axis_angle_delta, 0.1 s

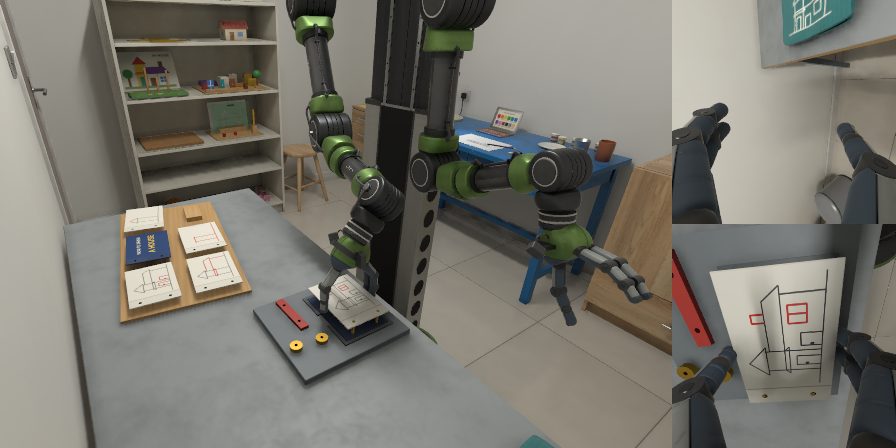R 406 236 56, 2 -1 -100, -97 22 -2, 105, tips 0 -61 146, 12 61 147, -12 61 147. L 269 664 198, 33 74 -58, -24 -53 -81, 120, tips 0 69 146, 12 -68 147, -12 -68 147. Base. Camera 958 701 611, -66 -60 -46, -68 73 2

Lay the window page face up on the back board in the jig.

right position: 0.0 -0.1 -0.3; gripper: 9.0; thumb: 0.0 0.9 0.1; index: 0.0 -0.7 0.1; middle: 0.0 -0.7 0.1
left thumb: 0.0 0.0 0.0; index: 0.0 0.0 0.0; middle: 0.0 0.0 0.0
base: 0.0 0.0 0.0
